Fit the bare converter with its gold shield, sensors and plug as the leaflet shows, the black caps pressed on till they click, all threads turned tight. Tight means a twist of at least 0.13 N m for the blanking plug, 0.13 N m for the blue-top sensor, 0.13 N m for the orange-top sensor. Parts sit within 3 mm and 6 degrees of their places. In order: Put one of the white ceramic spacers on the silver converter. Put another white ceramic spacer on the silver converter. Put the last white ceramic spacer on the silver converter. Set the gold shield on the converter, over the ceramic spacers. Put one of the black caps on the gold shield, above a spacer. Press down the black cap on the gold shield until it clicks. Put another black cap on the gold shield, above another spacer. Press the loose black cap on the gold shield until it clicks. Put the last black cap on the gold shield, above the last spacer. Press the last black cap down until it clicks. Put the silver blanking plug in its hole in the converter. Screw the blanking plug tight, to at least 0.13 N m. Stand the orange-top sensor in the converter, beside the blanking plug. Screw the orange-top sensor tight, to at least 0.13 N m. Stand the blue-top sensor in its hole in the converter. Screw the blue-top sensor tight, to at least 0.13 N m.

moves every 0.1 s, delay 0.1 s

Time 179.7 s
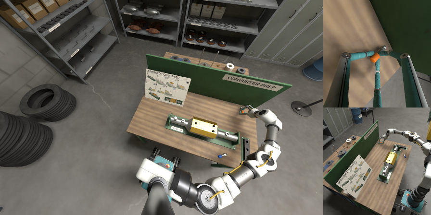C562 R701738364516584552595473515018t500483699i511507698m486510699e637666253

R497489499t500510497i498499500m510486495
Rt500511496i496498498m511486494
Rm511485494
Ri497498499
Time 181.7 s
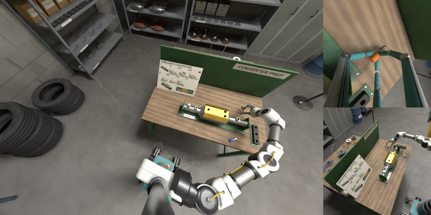C562 R702734364516584552595473515019t500482699i512507698m486508699e639664253

hold
hold
hold
hold
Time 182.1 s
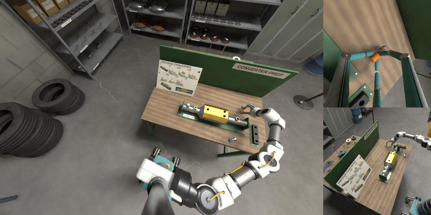C562 R701734364516584552595473515019t500482699i512507698m486508699e638663253

hold
hold
R498498499
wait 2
R496484499
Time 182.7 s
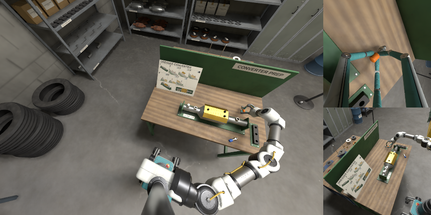C562 R701734364516584552595473515019t500482699i512507698m486508699e638663253

R494469498500501501500
R489457498499503505500
R483452498499506511500
R477449499497509516500
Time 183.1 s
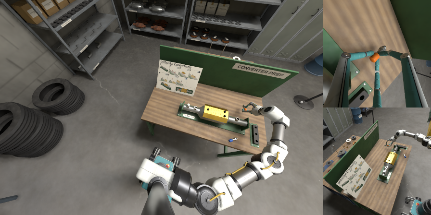C562 R699725364514585551596476513019t500482699i512507698m486508699e638660252

R472447500497511519500
R468447500496512521500
R465449500495513521500
R462455500494513521500t499511497i500498500
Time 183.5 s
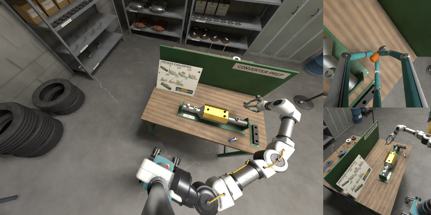C562 R690709364502588548600497501019t500482699i512507698m486508699e637652255

R458461500493513520500
R454470499493513520500
R450477500492513519500
R446485500491513519500
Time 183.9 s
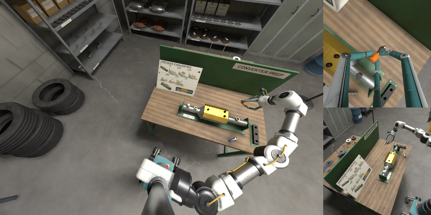C562 R676698364488590542597520486019t500482699i512506698m486508699e635646259

R443490500490513519500
R440494500490513519500
R440497499489513519500
R439498500489513518500
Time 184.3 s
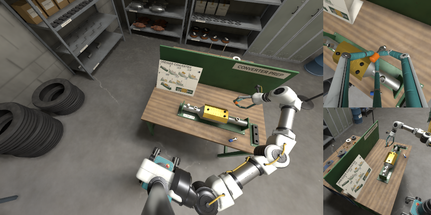C562 R657695364474590535587537469019t500482699i512506698m486508699e634645260

R439498500488512518500e497503506
R438498500487512517500
R439498500486512517500
R438498500486512516500
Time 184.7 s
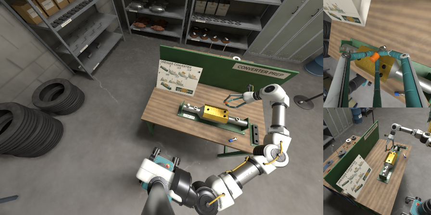C562 R637695364461588528573548451019t500482699i512506698m486508699e634645261

R439499501485512516500
R439498500485512516500
R439499500484512516500
R439499500483511515500
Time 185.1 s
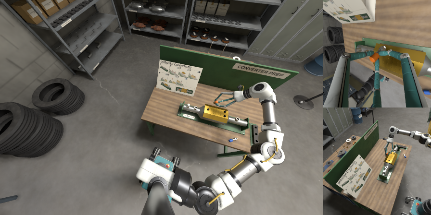C562 R616695365449583520556550434019t500482699i512506698m486508699e633647263

R439499501483511514500
R441499501483510513500
R444499500483509512500e491507515
R453499500486508510500
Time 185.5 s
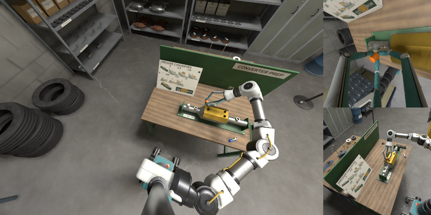C562 R597694365438577511539544419019t500482699i512506698m486508699e631650267

R464501500488506508500
R475503499492504505500
R484506499495502503500
R490506499498501502500
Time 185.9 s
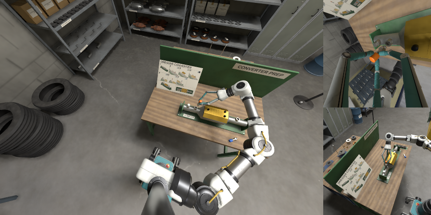C562 R585695364432573506530536412019t500482699i512506698m486508699e629651270

R494505499
R497503500
R498502500
R499501499
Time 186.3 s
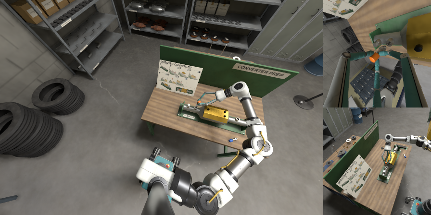C562 R583697364431572506529535411019t500482699i512506698m486508699e629653271

R499501499t499512496i499500500
R499500499
hold
hold
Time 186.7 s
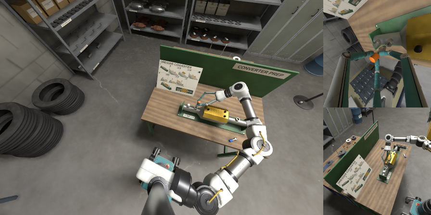C562 R584698364431572506529535411019t500482699i512507698m486508699e629653271

hold
hold
R498499499
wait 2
R498506498499500498500
R498513498499500497500
R498517498
R498517499
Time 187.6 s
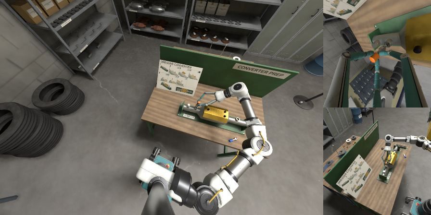C562 R583700364432573505530534411019t500482699i512507698m486508699e629654271

R499513499
R499510499t499508498m508490496
Rt500503499m503496499
Rt500499500i501500500m499500500
